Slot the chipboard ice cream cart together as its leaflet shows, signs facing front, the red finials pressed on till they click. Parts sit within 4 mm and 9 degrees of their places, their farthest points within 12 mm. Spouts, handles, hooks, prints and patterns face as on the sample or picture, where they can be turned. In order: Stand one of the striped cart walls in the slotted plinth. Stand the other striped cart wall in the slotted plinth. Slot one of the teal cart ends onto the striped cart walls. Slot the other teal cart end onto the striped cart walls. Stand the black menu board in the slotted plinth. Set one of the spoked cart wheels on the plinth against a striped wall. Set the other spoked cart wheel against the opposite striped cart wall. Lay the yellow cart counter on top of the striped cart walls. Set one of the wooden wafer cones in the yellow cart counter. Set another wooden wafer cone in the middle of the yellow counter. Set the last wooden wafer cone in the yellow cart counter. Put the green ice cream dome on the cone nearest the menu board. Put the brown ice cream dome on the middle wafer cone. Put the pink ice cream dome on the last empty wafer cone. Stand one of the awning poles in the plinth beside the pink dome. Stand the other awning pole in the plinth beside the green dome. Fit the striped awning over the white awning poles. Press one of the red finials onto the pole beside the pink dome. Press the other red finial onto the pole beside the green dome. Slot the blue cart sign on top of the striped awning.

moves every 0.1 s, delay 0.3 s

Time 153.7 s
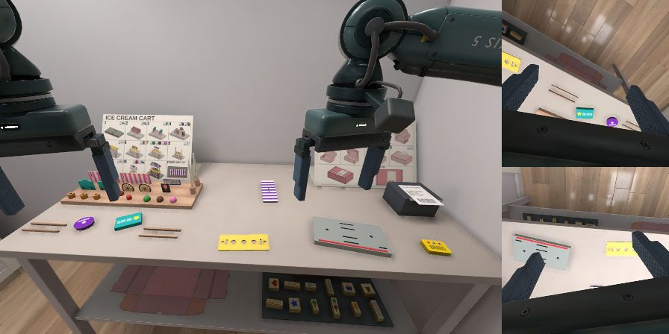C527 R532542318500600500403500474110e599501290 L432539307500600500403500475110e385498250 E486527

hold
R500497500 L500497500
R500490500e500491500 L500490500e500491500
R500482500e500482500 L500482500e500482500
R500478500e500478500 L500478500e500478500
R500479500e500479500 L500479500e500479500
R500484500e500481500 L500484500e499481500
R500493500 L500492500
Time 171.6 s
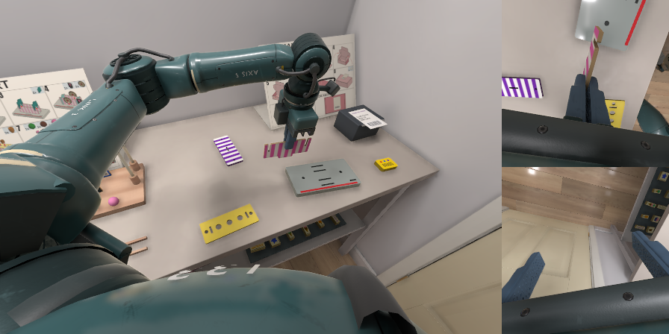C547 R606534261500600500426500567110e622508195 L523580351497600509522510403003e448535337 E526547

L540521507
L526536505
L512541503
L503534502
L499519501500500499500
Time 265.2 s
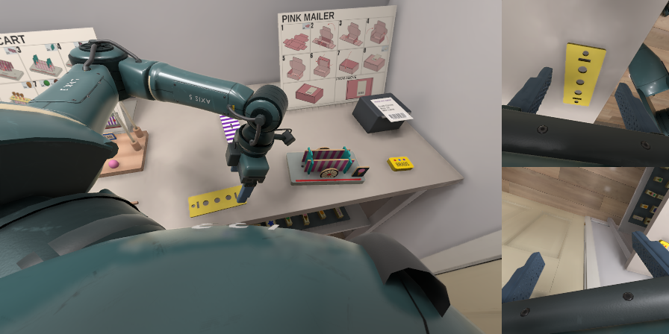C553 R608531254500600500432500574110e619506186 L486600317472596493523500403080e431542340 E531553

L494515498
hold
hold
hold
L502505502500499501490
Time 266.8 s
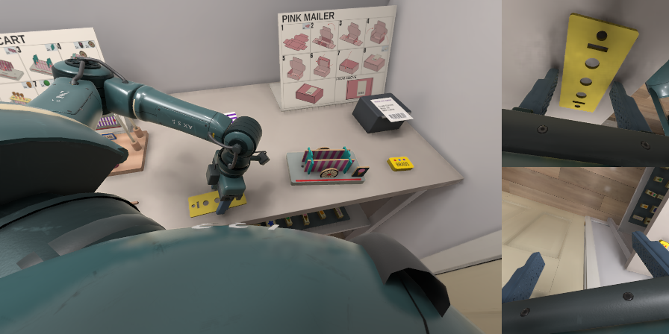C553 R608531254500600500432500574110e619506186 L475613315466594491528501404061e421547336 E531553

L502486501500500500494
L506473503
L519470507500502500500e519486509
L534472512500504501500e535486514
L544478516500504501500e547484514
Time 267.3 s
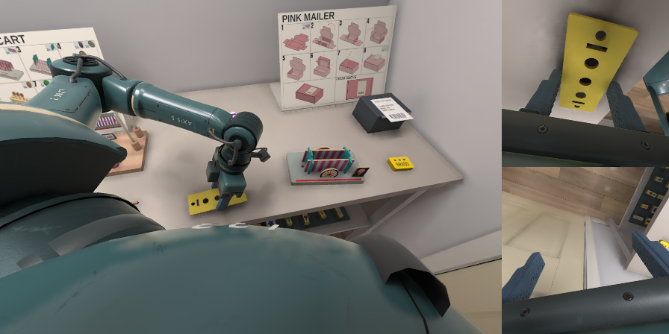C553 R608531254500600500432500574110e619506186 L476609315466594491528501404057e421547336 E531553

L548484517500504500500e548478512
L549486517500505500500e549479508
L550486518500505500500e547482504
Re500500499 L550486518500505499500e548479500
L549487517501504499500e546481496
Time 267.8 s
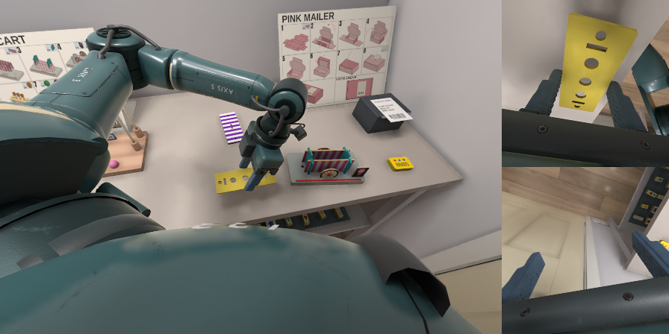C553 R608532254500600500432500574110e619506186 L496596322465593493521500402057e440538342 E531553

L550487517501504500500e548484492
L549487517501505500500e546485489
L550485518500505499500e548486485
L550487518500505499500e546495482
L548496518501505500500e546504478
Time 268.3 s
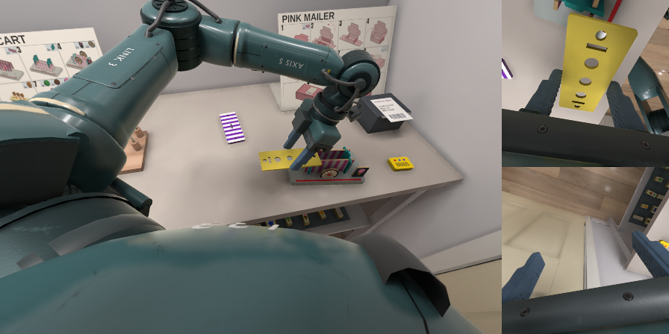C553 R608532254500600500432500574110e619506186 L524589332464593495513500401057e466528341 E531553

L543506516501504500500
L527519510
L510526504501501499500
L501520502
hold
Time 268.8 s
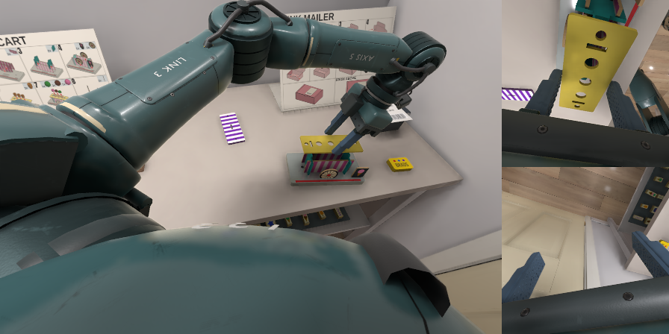C553 R608532254500600500432500574110e619506186 L548587340464593498505499400057e492527330 E531553

hold
hold
L500503499499501500500
L500505497
L500505498
L500504499
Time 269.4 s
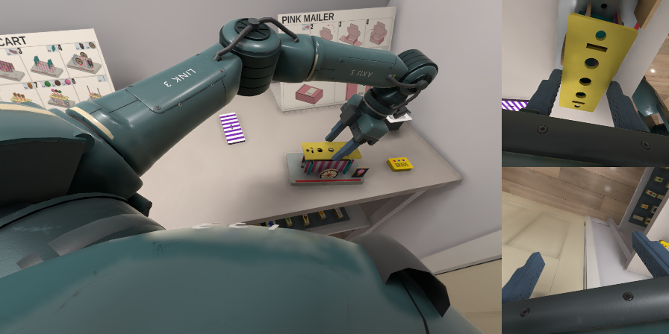C553 R608532254500600500432500574110e619506186 L550593340465594499504500400057e495531329 E531553

L500503500
L500503500
hold
hold
hold
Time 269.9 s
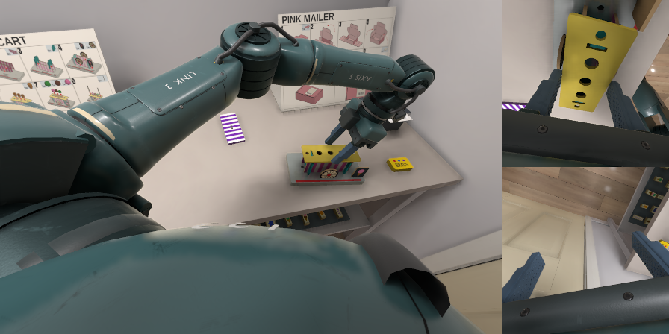C553 R608532254500600500432500574110e619506186 L550595340465594498503499400057e496532328 E531553

L500503500
L500506500
L500507500
L500507501
hold
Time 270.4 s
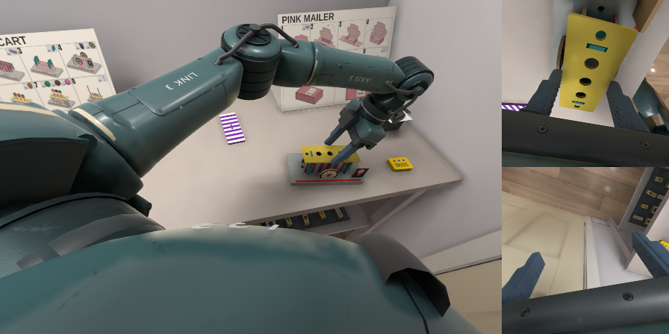C553 R608532254500600500432500574110e619506186 L550596340465593498503499400057e496533328 E531553

hold
L500504500
L500501500500500500515
hold
L500499500
hold
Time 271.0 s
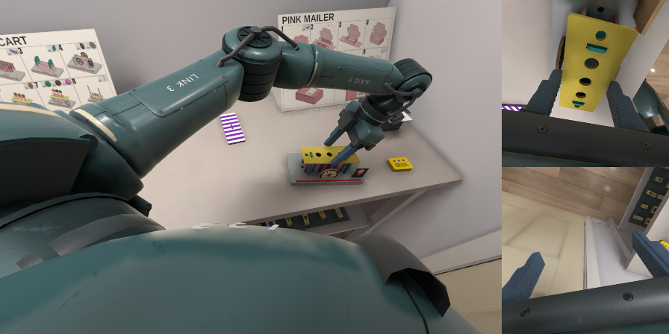C553 R608532254500600500432500574110e619506186 L550597340465594498503499400057e496533328 E531553

L500497500
L497486500
L491475500500500500472
L474476498500498500500
L457485496499497500500
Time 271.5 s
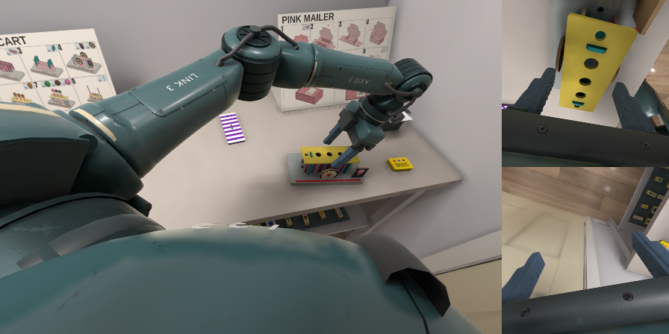C553 R608532254500600500432500574110e619506186 L550597340465593498503499400072e496533328 E531553

L447492496499497500500
L446496495499497500500
L446498494499496500500
L446498494500496500500
L446499495500497500500
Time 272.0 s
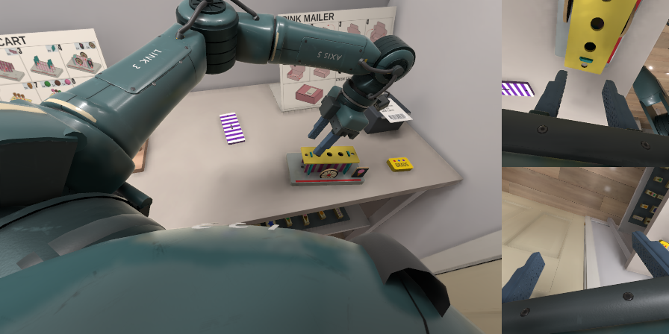C553 R608532254500600500432500574110e619506186 L533587339465594497506499400044e478526338 E531553

L446499495499497501500
L445498495499497501500e447495497
L446498495499497500500
L446498495499496500500
L446498496500496500500
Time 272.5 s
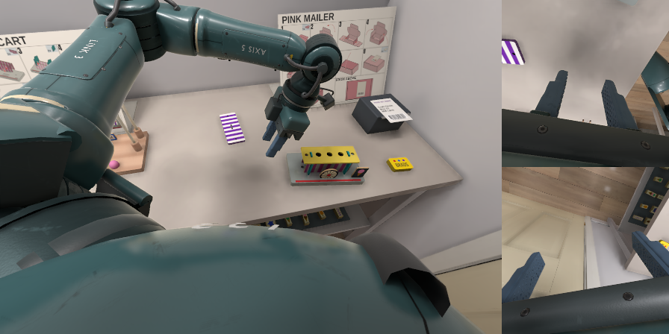C553 R608532254500600500432500574110e619506186 L504586336466594496512500401044e448525343 E531553

L447498496500497500500
L447498495500497500500
L448498495500497500500
L448498496500497500500
L448498496500497500500
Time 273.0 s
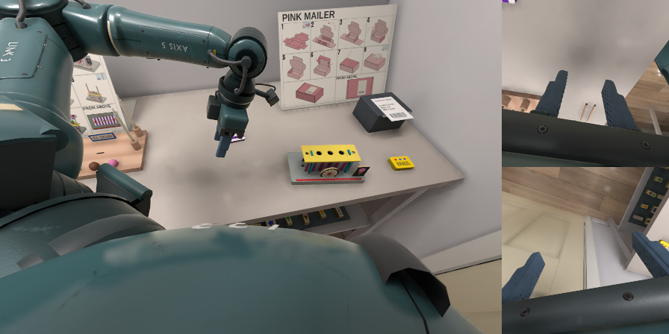C553 R608531254500600500432500574110e619505186 L475583334467594494518500402044e418523336 E531553

L447498496500497500500
L448498497500497500500
L449498497500497500500
L448498497500497501500
L447499496500497501500e476507448
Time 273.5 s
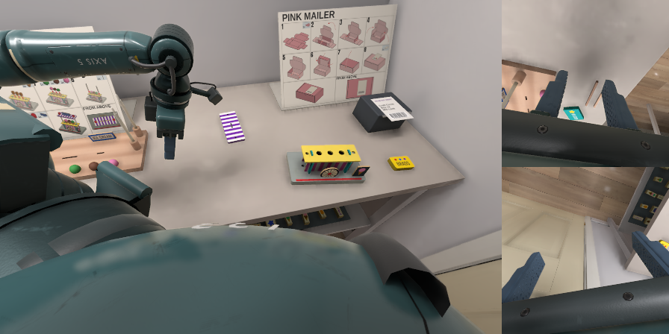C553 R608531254500600500432500574110e619505186 L446582331469595492524500403044e390530315 E531553

L448499497500497500500e481498449
L448498497500497500500e485492450
Re500499499 L448498497501497500500e490484453
L447498497501497500500e495475457
L446498497500497501500e497472461
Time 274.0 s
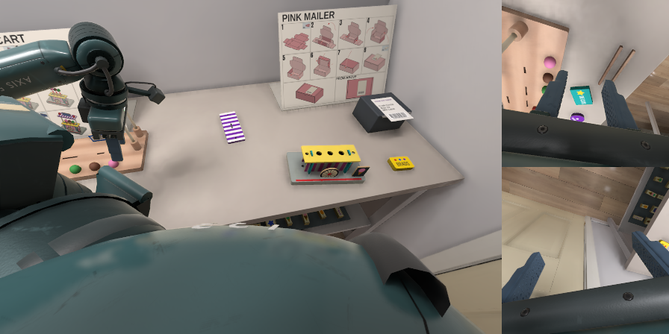C553 R608531254500600500432500574110e619505186 L417582329470595490530499405044e376534287 E531553

L447498497500497501500e500481469
L448498497501497500500e501490472
L447498497e502496478
L447498497500498500500e501500482
L447498497500497500500
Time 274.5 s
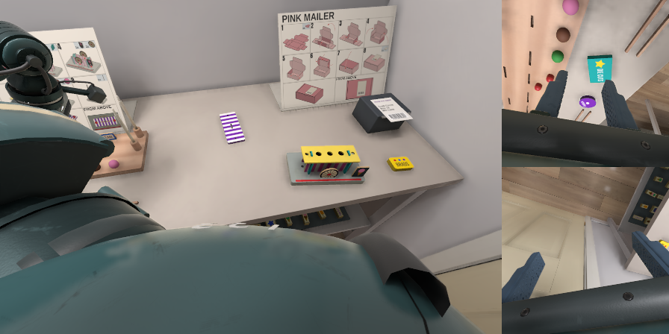C553 R608531254500600500432500574110e619506186 L388581327470595488535500406044e373524265 E531553

L447499497500497500500
L447499496500497501500
L447498497501497501500e500501500
L447498497501497500500e499504505
L447498497500497500500e498504512
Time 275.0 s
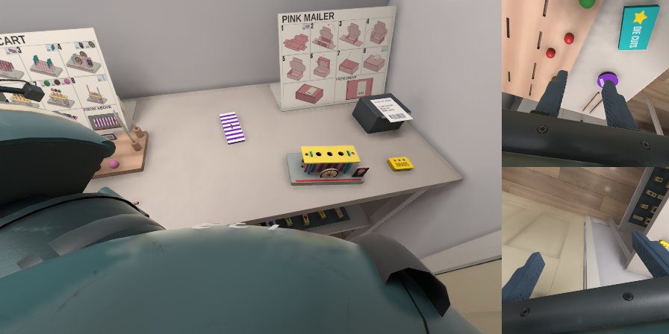C553 R608532254500600500432500574110e619506186 L358580324472595487540499408044e374523256 E531553

L446498498500497501500e498502517
L447498498500497501500e499504519
L447498497500497500500
L452499499500497500500
L455500499500497501500
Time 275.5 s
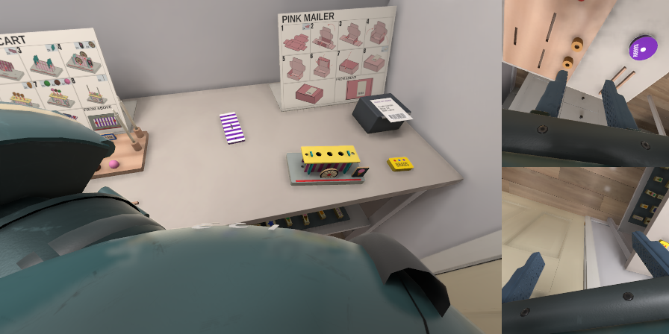C553 R608532254500600500432500574110e619506186 L329579322473595486546500411044e373524260 E531553

L464506500
L475516500
L485518502
hold
hold
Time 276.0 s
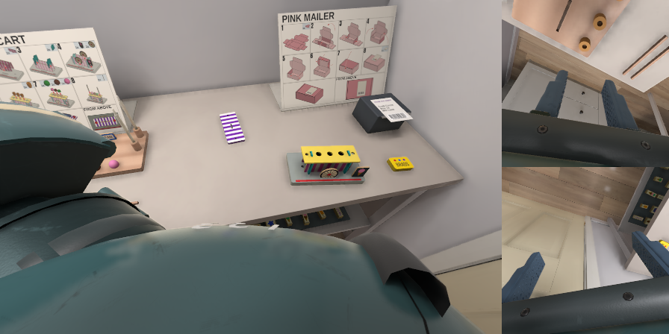C553 R608532254500600500432500574110e619506186 L304579320475596485550499414044e374526277 E531553

hold
L500500500
R500502500 L500503500
R500509500e500509500 L500509500e500511500
R500517500e500518501 L500517501e500519500
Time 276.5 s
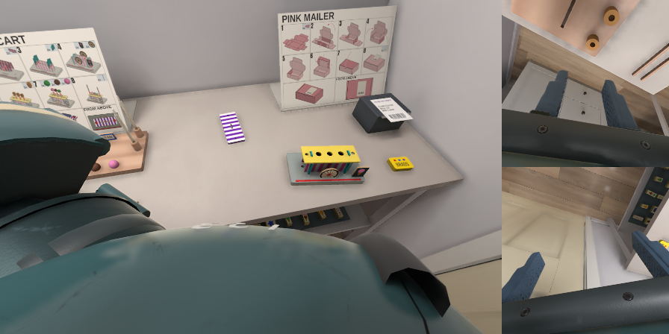C553 R608532254500600500432500574110e619506186 L301584320474595485550500413044e374529283 E531553

R500523500e500523500 L501523501e500523500
R500526500e501524500 L500526500e500524500
R500524500e501522500 L500524500e500522500
R500519500e500519500 L500519500e500518500
R500517500e499518500 L500517500e500518500
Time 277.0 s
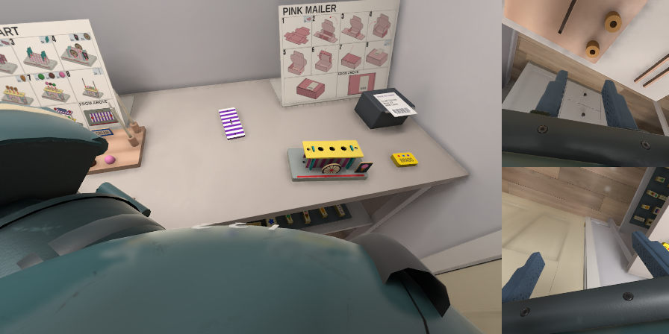C553 R608532254500600500432500574110e619506186 L301584320474595485550500413044e374529282 E531553

R500511500e499515501 L500511500e500516500
hold
hold
hold
hold
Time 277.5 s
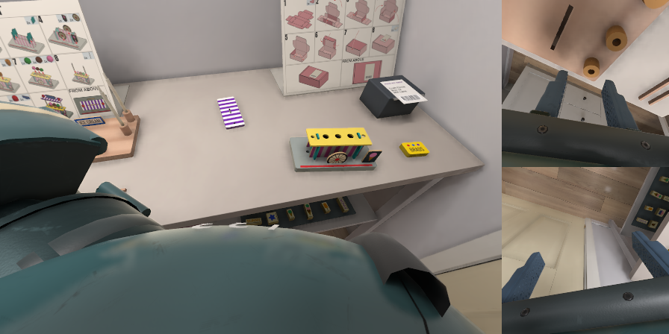C553 R608532254500600500432500574110e619506186 L301584320474595485550500413044e374529282 E531553

hold
L503510498501499500489
L505518497
L503518497
L502514499
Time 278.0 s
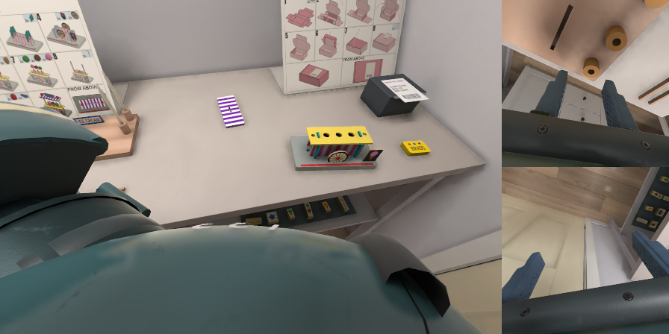C553 R608531254500600500432500574110e619506186 L301584320474595485550500414044e374529282 E531553

L501508500
hold
hold
L500500500500500500483
hold
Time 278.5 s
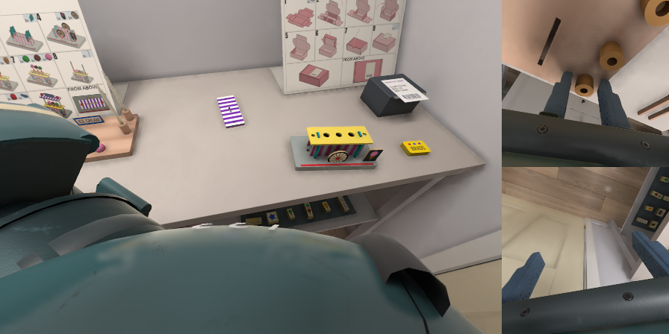C553 R608531254500600500432500574110e619506186 L302591319474595485551500414033e374532279 E531553

hold
hold
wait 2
R500498500 L500498500
R500492500e500491500 L500491500e500492501
R500483500e500482500 L500483500e500483501
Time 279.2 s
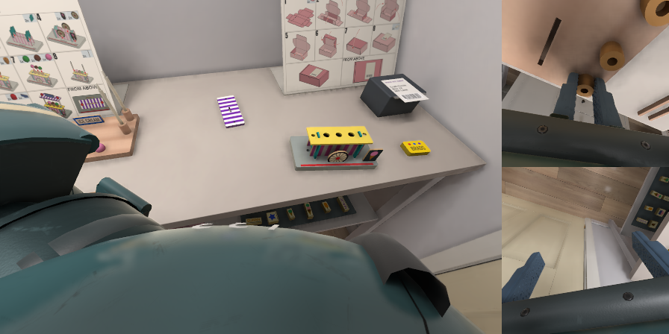C553 R608531254500600500432500574110e619506186 L302591319474595485551500414020e374532279 E531553

R500477500e500477500 L500477500e500478501
R500475500e500477501 L500475500e500477500
R500475500e500477501 L500475500e500476500
R500478500e500478500 L500477500e500477500
R500483500e500480499 L500483500e500481501
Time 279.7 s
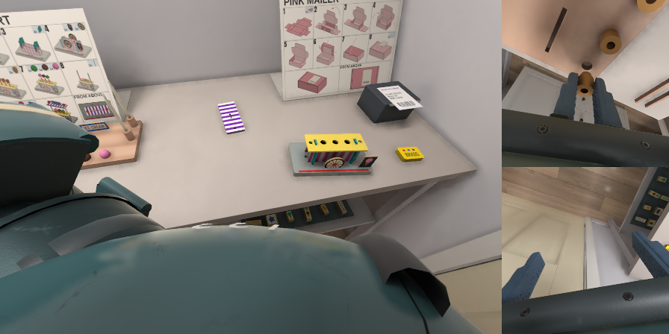C553 R608531254500600500432500574110e619507186 L302590319474596485551500414020e374533279 E531553

R500491500e500488498 L500492500e500488501
L500498500
hold
hold
hold
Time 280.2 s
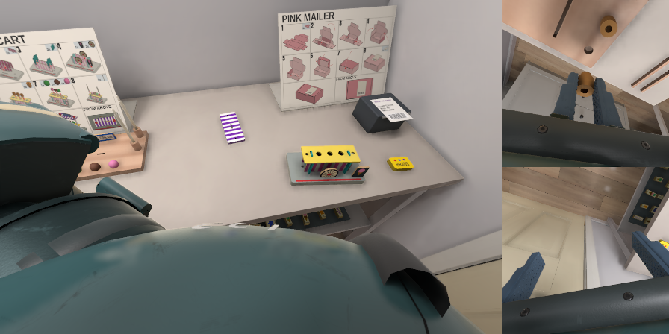C553 R608531254500600500432500574110e619505186 L302591319474596485551500414020e374532279 E531553

L516500501500501499500
L533500502500502499500
L546499502500502500500e497492461
L554499503500503499500e499494465
L557499504500503499500e501493471
L557499503500503499500e501495479
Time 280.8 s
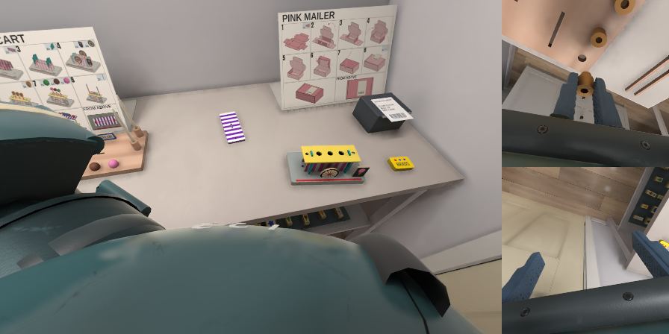C553 R608531254500600500432500574110e619505186 L309591320474595486549500413020e373529272 E531553

L557499503500503499500e502495482
L557499504500503499500e501497489
L557498504500503499500e501497493
L557499504500503499500e501497498
L557499503499503499500e500499504
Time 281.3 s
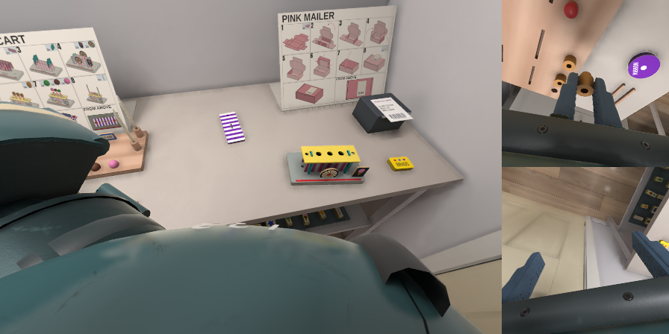C553 R608531254500600500432500574110e619505186 L338590322472595487544501410020e373526257 E531553

L556498504499503499500e499500508
L557498504500503499500e498503511
L557499504500503499500
L557498504500504499500
L556499503499504500500
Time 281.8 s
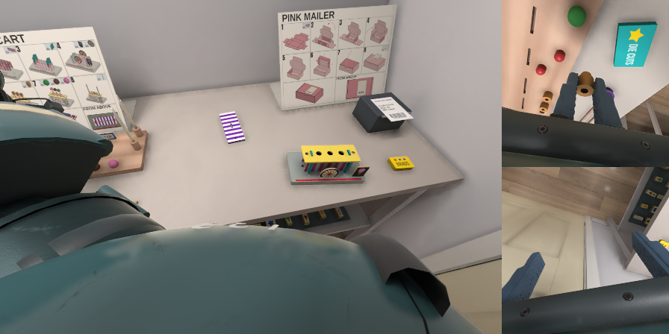C553 R608531254500600500432500574110e619505186 L368589324472595489539501408020e373525257 E531553

L555498503499503500500e501505534
L554498504500503499500e504509539
L555498504500503499500e506509544
L555498504500503500500e510507550
L555499504499503500500
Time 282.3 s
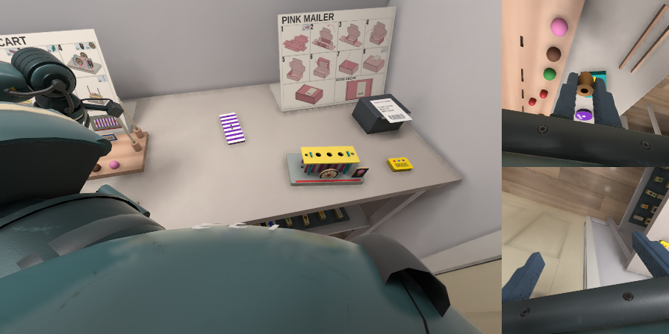C553 R608532254500600500432500574110e619506186 L399589327471595490533500405020e373526270 E531553

L555499504499503500500
L554499504500503499500
L554498504500503499500
L555498504500503500500
L554499504500503500500
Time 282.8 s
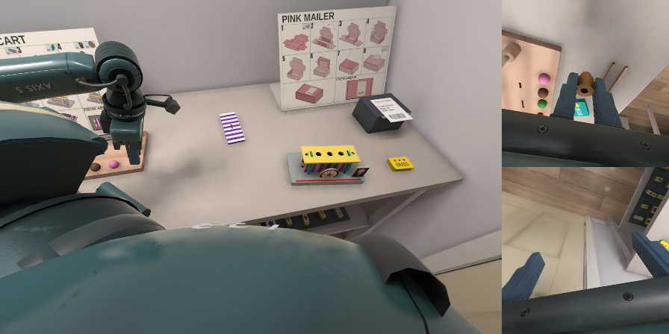C553 R608532254500600500432500574110e619506186 L429588329470595492527500404020e380531298 E531553

L555499505500504500500
L554498505500504500500
L555498505500503500500e554501535
L555499505500503499500e555494529
L556499505500504499500e555489524
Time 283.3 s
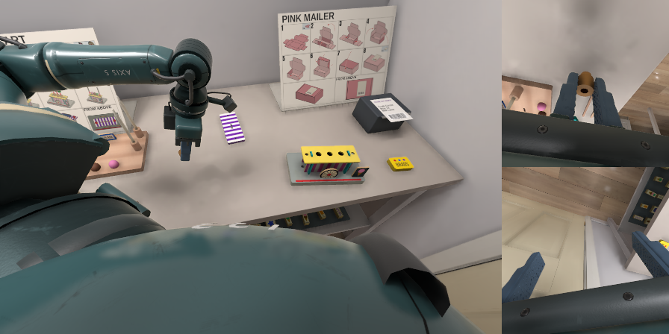C553 R608532254500600500432500574110e619506186 L460587332470595494521500402020e401534326 E531553

Re501499500 L555498504500504500500e555486518
L554499504501503500500e554489513
L555500505501503499500e555493508
L556499505500503499500e556487503
L556498506500504500500e555490499
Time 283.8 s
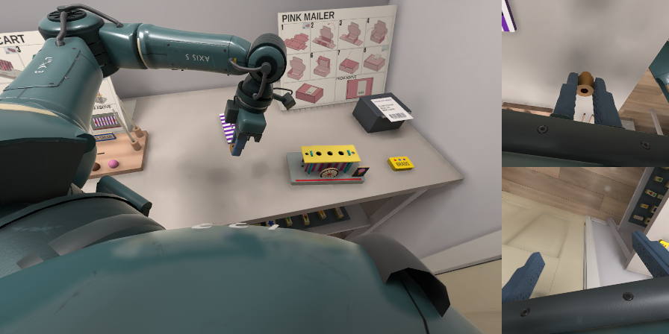C553 R608531254500600500432500574110e619505186 L490586334470595495514499401020e432530341 E531553

L556498506501504499500e553496495
L555499505501503499500
L556499505501503499500
L556499506500504500500
L557500506500505500500
